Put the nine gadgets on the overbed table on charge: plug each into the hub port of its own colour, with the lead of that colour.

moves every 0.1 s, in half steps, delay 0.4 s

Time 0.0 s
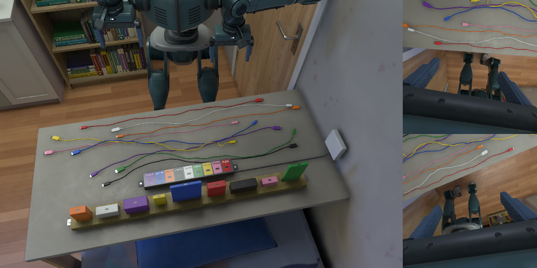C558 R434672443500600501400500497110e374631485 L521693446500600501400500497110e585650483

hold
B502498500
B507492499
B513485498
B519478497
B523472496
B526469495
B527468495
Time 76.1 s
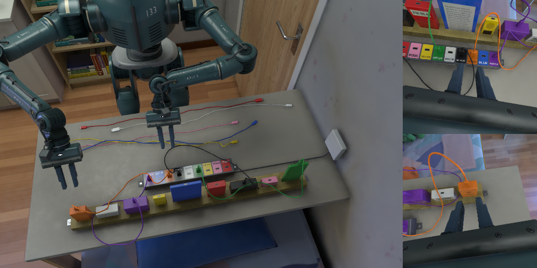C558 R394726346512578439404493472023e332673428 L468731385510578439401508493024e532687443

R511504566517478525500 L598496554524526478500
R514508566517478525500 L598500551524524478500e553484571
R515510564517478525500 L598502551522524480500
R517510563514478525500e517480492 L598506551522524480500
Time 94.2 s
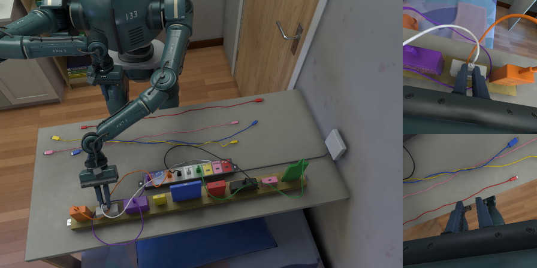C558 R416720426500598482400500499023e342658426 L418747335513570430402500482010e466696422

L500522503
L499504501511500503513
L500500500
hold
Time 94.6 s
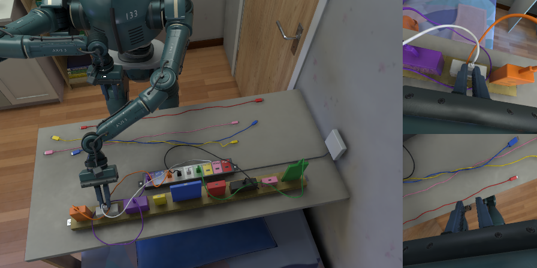C558 R416720426500598482400500499023e342658426 L418748335513569429402500481010e466696422

hold
hold
L500502500
L500500503e501492499
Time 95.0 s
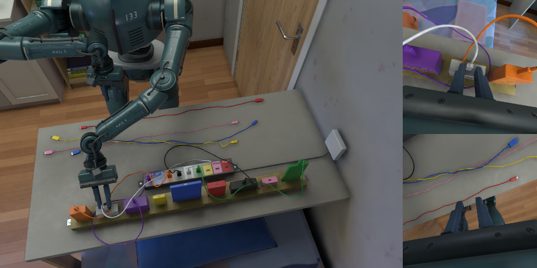C558 R416720426500598483400500499023e342658426 L417747335512572431402499482023e466696421

L498494513
L496480525
L495454542
L496430558
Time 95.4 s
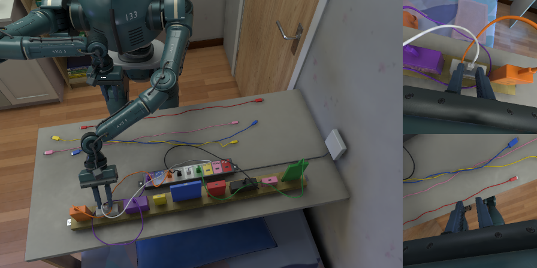C558 R416720426500598482400500499023e342658426 L417747335512572432402499481023e466696421

L497418562e541454495
L500414557e534448496
L503420545
L504430537
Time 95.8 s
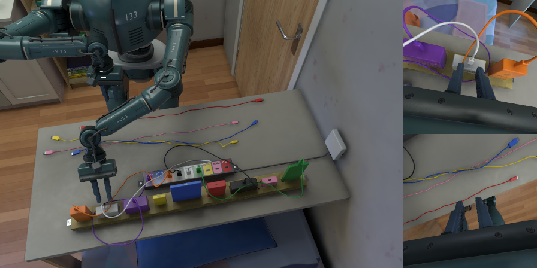C558 R416720426500598482400500499023e342658426 L417742341512573432402499482023e471692420

L502448526
L501468516
L501486507
L501496501
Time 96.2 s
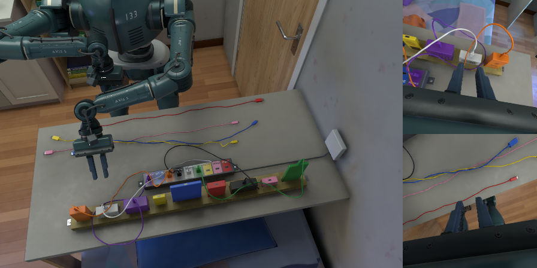C558 R416720426500598483400500499023e342658426 L417725353512572432402499482023e479682420

hold
hold
B500502502
B499508508
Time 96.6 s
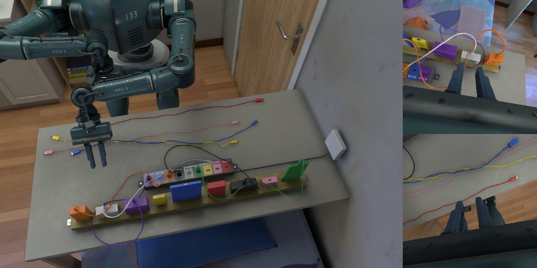C558 R416720426500598482400500499023e342658426 L417717357512573432402499481023e481678420

B498516516
B497523524
B497528530
B497531533
B497531533
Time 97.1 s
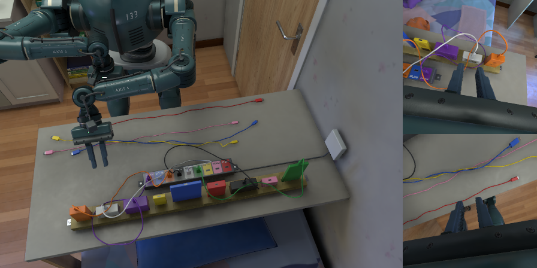C558 R418720426500598482400500498023e344658425 L419717357513573432402500481023e483678421

B496528530
B497523525
B498517518
B499509510
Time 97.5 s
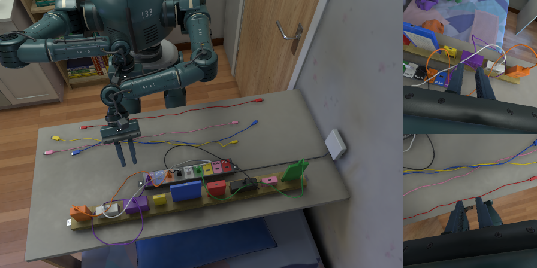C558 R437720427502598483401500490023e363658421 L444717359519573434404499472023e502678428

hold
hold
hold
hold
